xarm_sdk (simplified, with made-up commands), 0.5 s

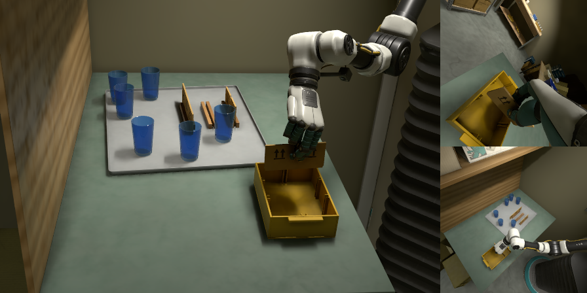R 631 -177 123, 23 -15 -96, 61 79 2, 0, tips 15 39 124, 24 54 125, 7 52 125, -10 43 56, -22 42 51. Base. Camera 1599 364 756, -69 -53 -50, -63 77 4
arm.set_servo_cartesian([631.1, -177.4, 122.9, 178.9, 15.9, 142.1])
arm.set_gripper_position(0)
arm.move_thumb(14.8, 38.7, 124.1)
arm.move_index(23.7, 54.0, 125.0)
arm.move_middle(6.7, 52.2, 125.3)
arm.move_ring(-9.9, 43.0, 55.8)
arm.move_little(-21.8, 41.6, 51.1)
base.move(0.0, 0.0, 0.0)

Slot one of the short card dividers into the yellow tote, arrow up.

arm.set_servo_cartesian([631.7, -178.4, 97.1, 179.7, 17.8, 141.4])
arm.move_thumb(16.7, 49.2, 120.6)
arm.move_index(22.5, 49.6, 123.6)
arm.move_middle(5.6, 47.9, 122.9)
arm.move_ring(-10.3, 42.6, 55.8)
arm.move_little(-21.1, 40.8, 51.8)
